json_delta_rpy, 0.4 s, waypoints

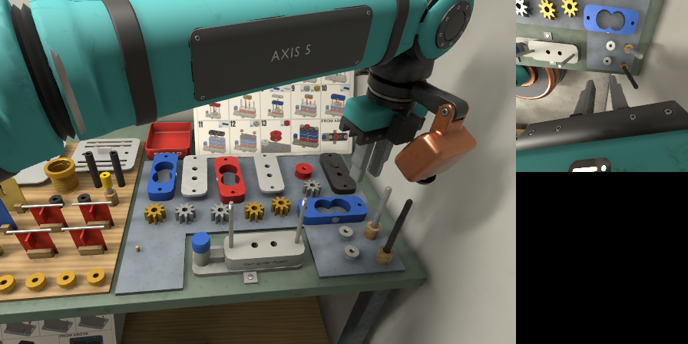R 749 -176 203, 0 1 -100, 95 -32 0, 24. Camera 337 -333 512, 57 53 -63, 71 -70 5

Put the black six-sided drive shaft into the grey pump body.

{"arm": {"position": {"x": 47.3, "y": -65.8, "z": -15.6}, "rotation": {"roll": -0.3, "pitch": -0.1, "yaw": -17.8}}}
